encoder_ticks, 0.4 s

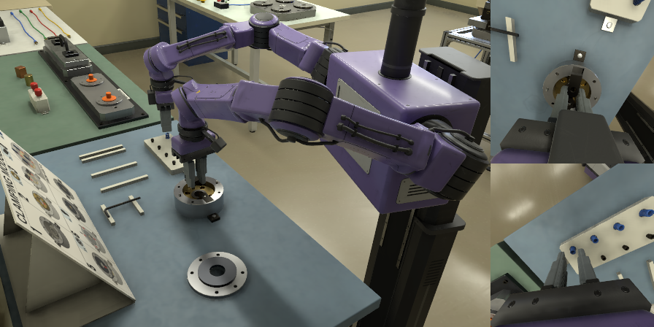R joints 116 69 58 91 -51 -99 49, 513 -430 61, 0 0 -100, 0 100 0, 24. L joints 114 -9 62 72 -31 -84 23, 473 -109 69, -1 2 -100, -94 -35 0, 19. Torso joints 706. Base. Camera 593 786 680, -22 -82 -53, -97 25 2
3365,2838,2707,3088,1466,926,2606,24,3350,1951,2748,2870,1698,1089,2314,19,706,0,0,2048

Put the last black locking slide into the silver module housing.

3365,2838,2707,3088,1467,925,2605,24,3337,1937,2749,2854,1689,1095,2291,0,706,0,0,2048
